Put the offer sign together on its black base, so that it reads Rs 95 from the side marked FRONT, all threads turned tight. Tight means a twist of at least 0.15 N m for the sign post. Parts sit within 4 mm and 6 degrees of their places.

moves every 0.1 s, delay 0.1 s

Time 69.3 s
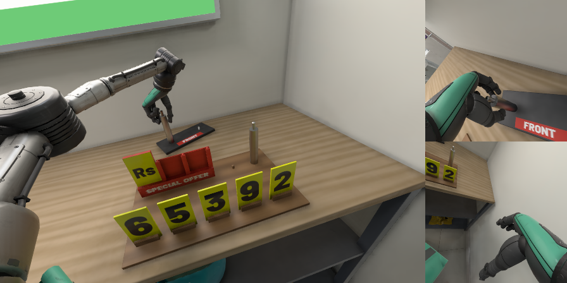C532 R578521219500600499532501595096t515488623i521606624m504606625r487607622l472604602e586527134 L442560395503600501599497488032t515477624i524430625m506430625r490460566l478460559e429519315 E530518

L500501498499466500500
L500501499499479501500
L501500499499492501500
hold
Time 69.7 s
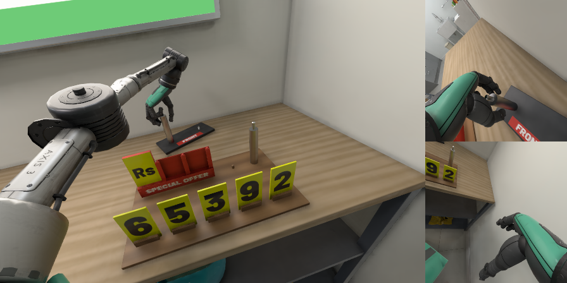C533 R578521219500600499532501595096t515488623i521606624m504606625r487607622l472604602e586527134 L442561395502600501598498520032t515477624i524430625m506430625r490460566l479461560e445522318 E530518

L499500499500500500500
hold
hold
Lt500498500i500502500m500502500
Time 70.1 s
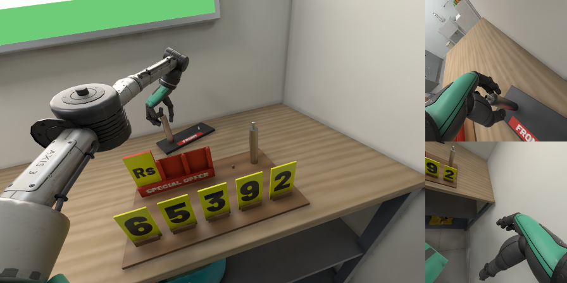C532 R578521219500600499532501595096t515488623i521606624m504606625r487607622l472604602e586527134 L442561395502600501598498521032t515477624i524430625m506430625r490460566l479461560e444522318 E530518

Lt500492500i500508500m500508500
Lt500493500i500507500m500506500
Lt501492498i500504499m500503499r500500499l500500499
Lt502485495i499507497m500506497r500500497l500500498
